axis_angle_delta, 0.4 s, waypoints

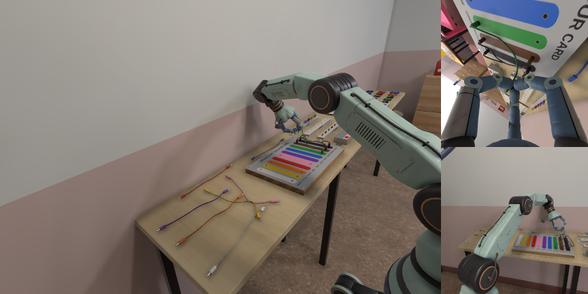R 495 -350 94, -44 -47 -77, 87 -44 -23, 4, tips 0 -11 133, 7 4 131, -10 6 133. Base. Camera 53 584 495, 66 -62 -42, -72 -69 -9

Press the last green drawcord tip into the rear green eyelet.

position: 0.7 3.7 -3.7; rotation: 0.92 -0.38 0.02 0.4; gripper: 0.0; thumb: 0.0 0.6 -0.5; index: 0.0 0.0 0.1; middle: 0.8 -0.7 -0.7
base: 0.0 0.0 0.0
